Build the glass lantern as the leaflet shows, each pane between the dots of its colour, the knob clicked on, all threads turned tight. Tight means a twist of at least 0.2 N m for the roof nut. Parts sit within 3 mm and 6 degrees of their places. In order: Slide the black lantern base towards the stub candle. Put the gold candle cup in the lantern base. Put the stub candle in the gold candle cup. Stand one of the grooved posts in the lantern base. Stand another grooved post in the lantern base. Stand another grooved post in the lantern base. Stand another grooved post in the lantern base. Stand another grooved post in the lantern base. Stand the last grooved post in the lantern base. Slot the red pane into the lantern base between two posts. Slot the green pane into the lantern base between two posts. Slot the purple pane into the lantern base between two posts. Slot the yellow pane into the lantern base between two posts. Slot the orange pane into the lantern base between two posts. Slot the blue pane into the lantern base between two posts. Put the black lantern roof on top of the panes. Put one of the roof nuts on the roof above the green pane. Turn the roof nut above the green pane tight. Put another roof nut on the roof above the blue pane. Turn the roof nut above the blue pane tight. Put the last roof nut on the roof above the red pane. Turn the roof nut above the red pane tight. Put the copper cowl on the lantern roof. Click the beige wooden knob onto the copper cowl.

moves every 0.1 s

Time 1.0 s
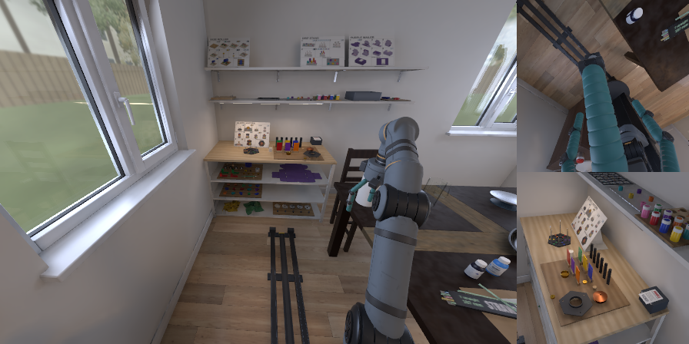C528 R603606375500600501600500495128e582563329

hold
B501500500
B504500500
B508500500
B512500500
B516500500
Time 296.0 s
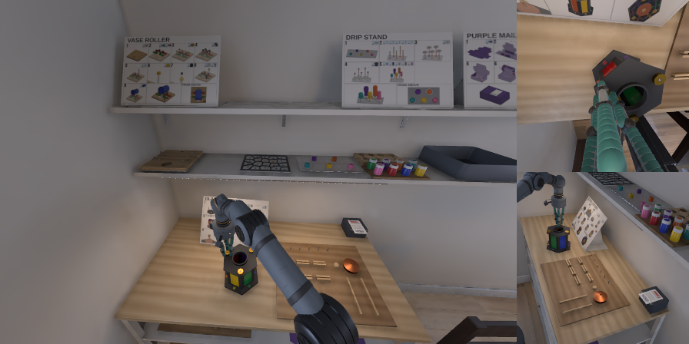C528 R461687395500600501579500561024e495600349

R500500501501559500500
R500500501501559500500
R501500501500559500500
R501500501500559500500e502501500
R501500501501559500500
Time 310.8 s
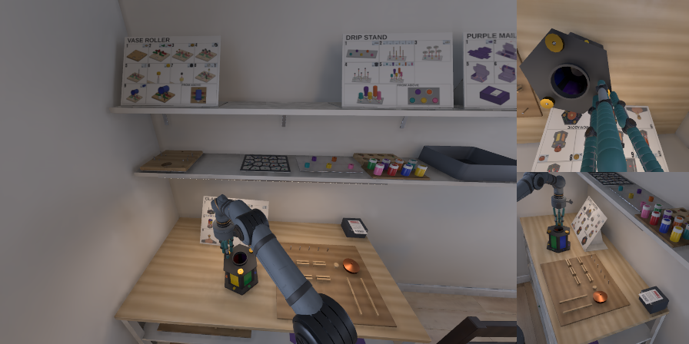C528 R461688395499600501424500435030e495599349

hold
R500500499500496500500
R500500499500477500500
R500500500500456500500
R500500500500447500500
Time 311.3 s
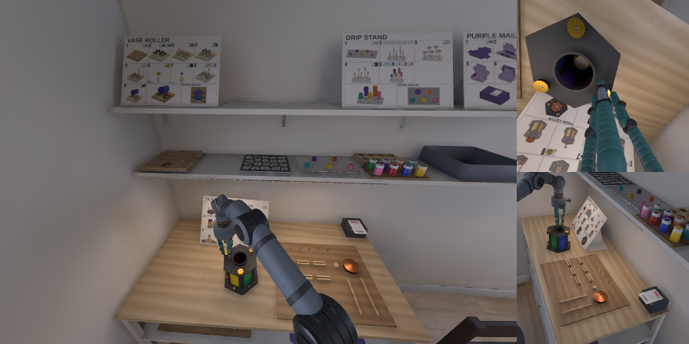C528 R461688395499600501459501409030e495599349

R500500500500445500500
R500500500500445500500
R500500500500444500500
R500500500500445500500
R500500500500445500500e501503501
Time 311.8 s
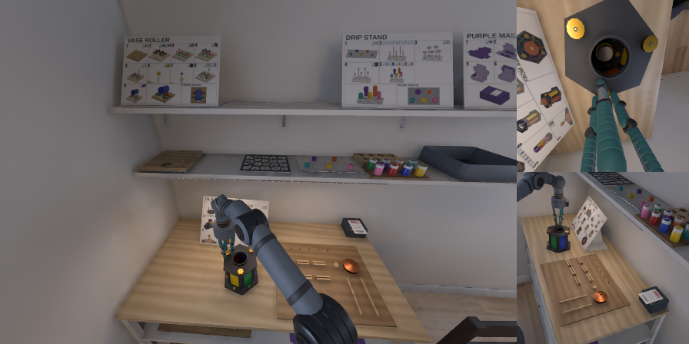C528 R461688395500600501558501418030e495599349

R500500500500445500500
R500500500500445500500
R500500500500445500500
R500500500500445500500
R500500500500446500500
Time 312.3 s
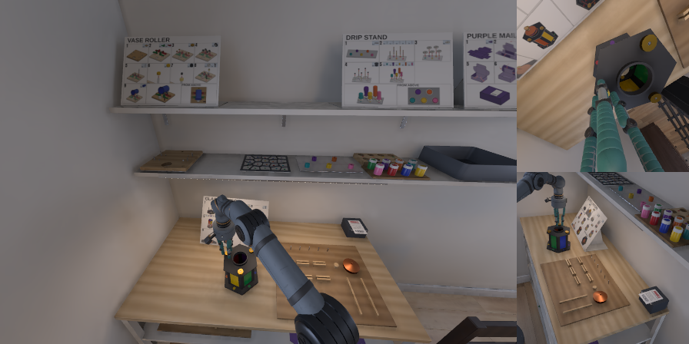C528 R461688395499600501600501508030e495600349

R500500500500445500500
R500500500500445500500
R500500499500445499500
R500500499500445499500
R500500499499445500500
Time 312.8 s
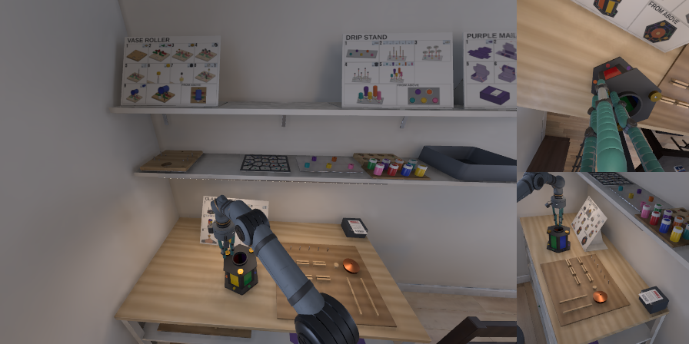C528 R461688394499600501544499590030e495599348

R500500500499445500500
R500500501500445500500
R500500500500445500500e502503500
R501500500500445499500
R500500500500445499500
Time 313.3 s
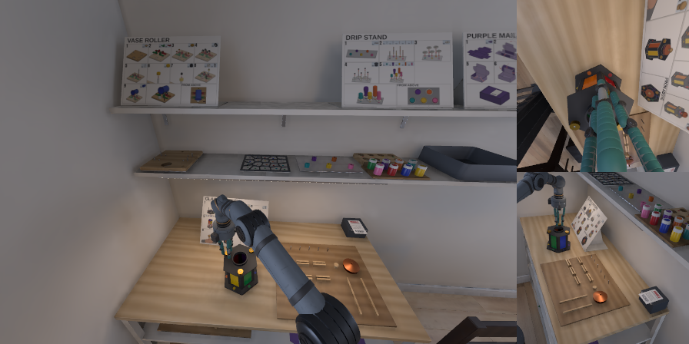C528 R461688395500600501445499584030e495600349

R500500500500448500484
R500500500500468500500
R501500500500489500500
R500500500
hold
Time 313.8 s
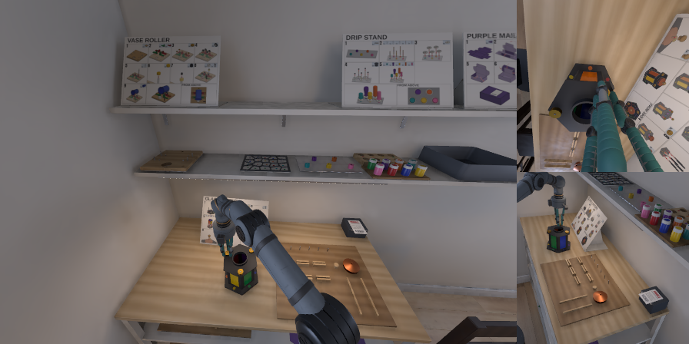C528 R461688395499600501417499556024e496600349

hold
hold
hold
R500500500500523500500
R500500500500546500500
R500500500500554500500
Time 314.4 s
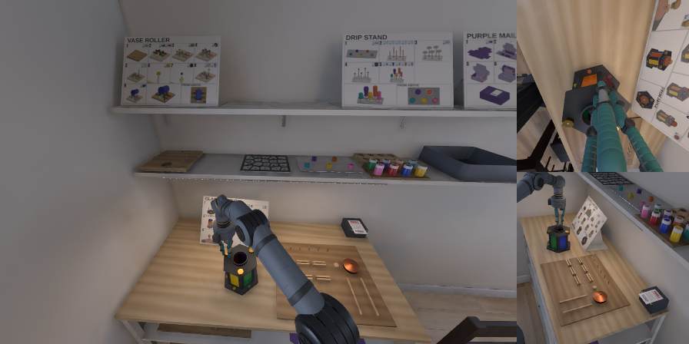C528 R461688394499600501449499586024e495600349

R500500500500554500500
R500500500500554500500e502501499
R500500500500554500500
R501500500500555500500
R501500500500554500500
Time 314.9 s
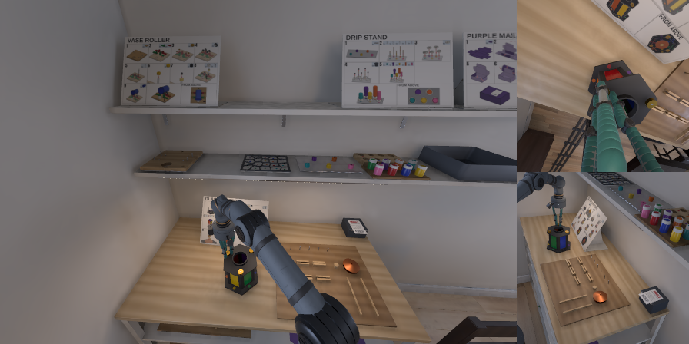C528 R461688394499600501548500588024e495600349

R501500500500555500500
R501500500500554500500
R501500500500555500500
R501500500500555500500e502502500
R501500500500554500500
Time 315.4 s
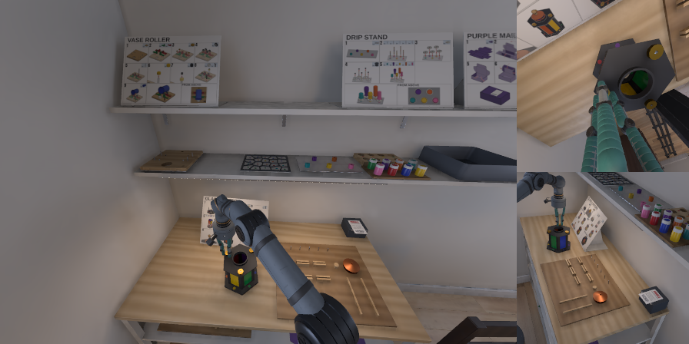C528 R461688394499600501600501505024e495600349

R501500500500555500500
R501500500500554500500
R501500500500554500500
R501500499500555500500
R501500499500554500500
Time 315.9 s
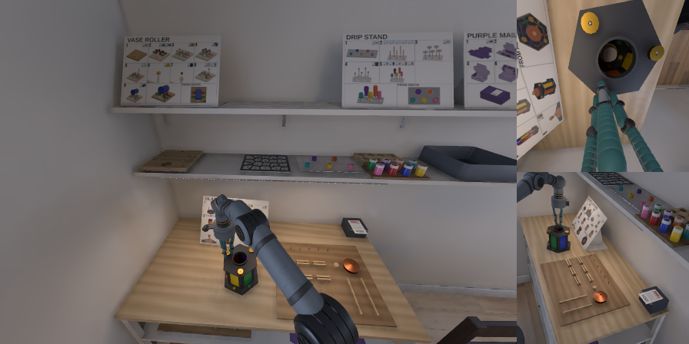C528 R461688395499600501564501423024e495600348

R501500499500555500500
R501500499500555500500
R501500499500555500500e502502500
R501500499500551500500
R501500499500533500500
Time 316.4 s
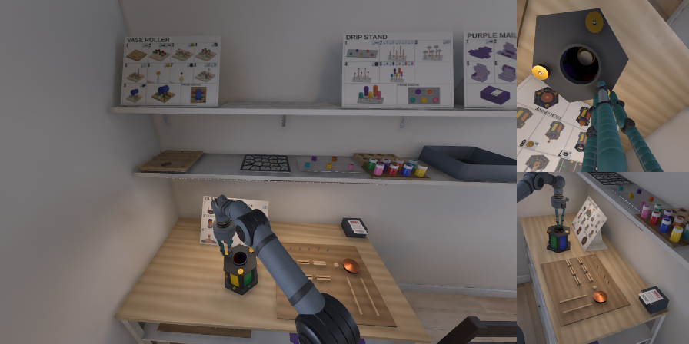C528 R461688395499600502465501406024e495600348

hold
R500500499499503500500
hold
hold
R500500499500504500500
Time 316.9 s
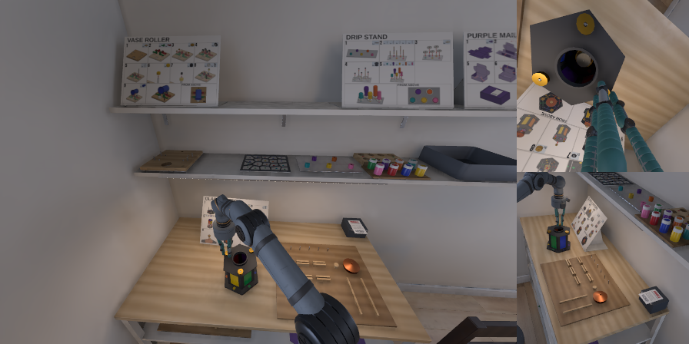C528 R461688395499600501460501408024e495600348

R500500499500508500500
R500500499500510500500
R500500499500510500500
R500500499500507500500
hold
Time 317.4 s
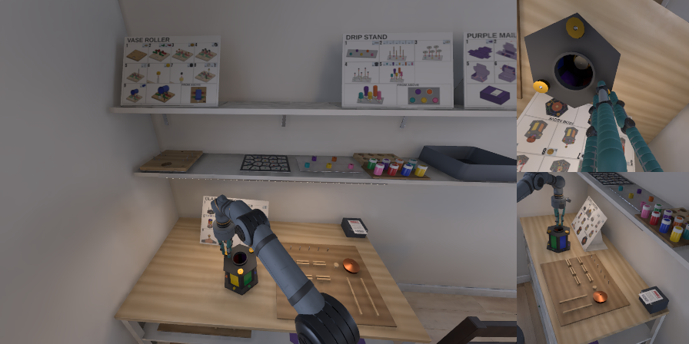C528 R461688395499600502449501414024e495599348

hold
R500500500499501500510
R500500500499501500508
hold
R500500500
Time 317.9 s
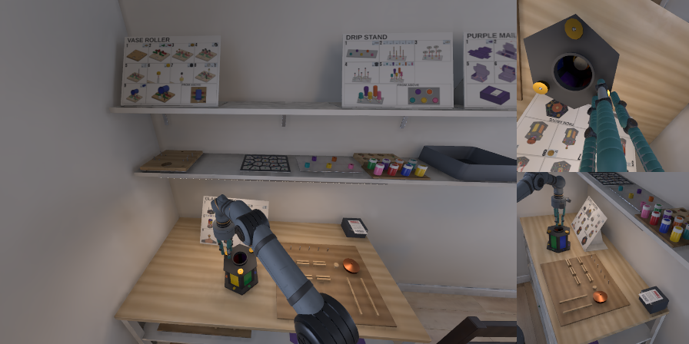C528 R461688394499600501448500415032e495600349

hold
hold
R501488501500500500540
R506479500500500500540
R523482500500501500540
R542492501500503500540
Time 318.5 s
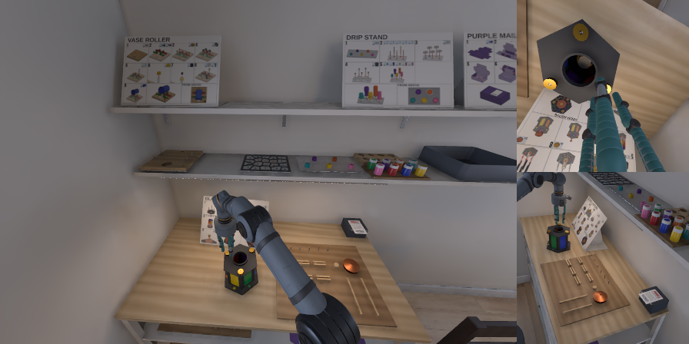C528 R465682395499600501447501415045e499594348

R553498502500504500540
R553500501500504500540
R552500500499504500536
R552500500499504500500
R553500501499504499500
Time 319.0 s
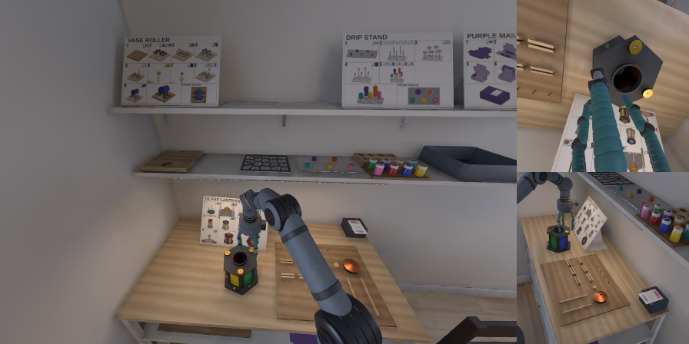C528 R491682395499600501441501419085e520583348

R553500501499504499500
R553502501499504500500
R552505501499504500500
R552508501500504500500
R552510501500503500500
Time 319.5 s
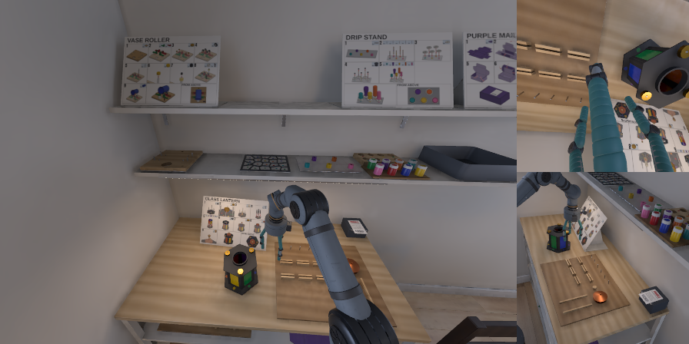C528 R522684396499600501435500424098e538579348

R552510501500504499500
R551510501500504499500e533505501
R552510500500504500500
R552510500499504500500
R551511501500504500500
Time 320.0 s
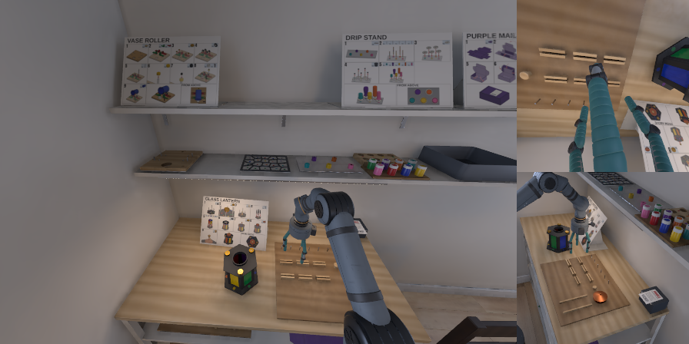C528 R550690396499600500430500429098e556582350

R552511502500504500500
R552511501500504500500
R552510501500504500500
R552511500500504499500
R552511501500504499500
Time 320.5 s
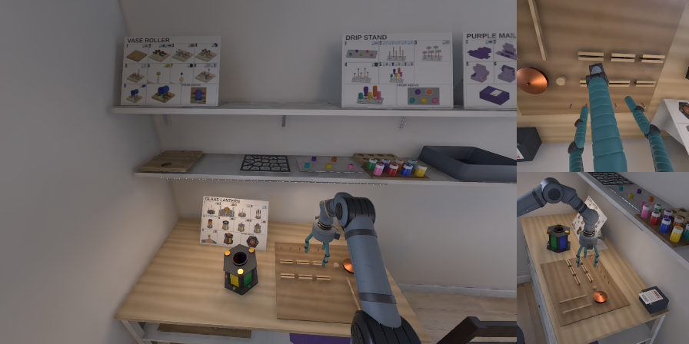C528 R579696397499600500425499434098e574587351

R551510501501504500500
R551510501501504500500
R552511501500504499500
R551511501500503499500
R547510501500503499500
